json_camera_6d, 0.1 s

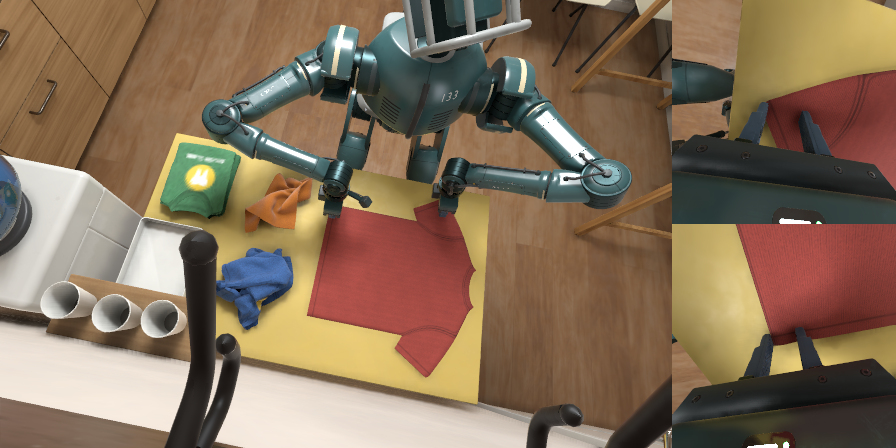R -7 -46 1099, -6 33 94, -17 93 -34, 33. L 324 -55 1121, 11 35 93, -17 93 -33, 44. Base. Camera 1796, 6 -33 -94
{"right": {"position": [-0.007, -0.046, 1.099], "rotation": [0.983, 0.184, -0.002, -0.174, 0.926, -0.336], "gripper": 0.033}, "left": {"position": [0.324, -0.055, 1.121], "rotation": [0.978, 0.123, -0.166, -0.173, 0.929, -0.326], "gripper": 0.044}, "base": [0.000, 0.000, 0.000]}

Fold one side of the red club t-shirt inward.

{"right": {"position": [-0.008, -0.044, 1.100], "rotation": [0.983, 0.184, -0.002, -0.174, 0.926, -0.336], "gripper": 0.028}, "left": {"position": [0.323, -0.052, 1.121], "rotation": [0.978, 0.124, -0.166, -0.173, 0.930, -0.325], "gripper": 0.037}, "base": [0.000, 0.000, 0.000]}
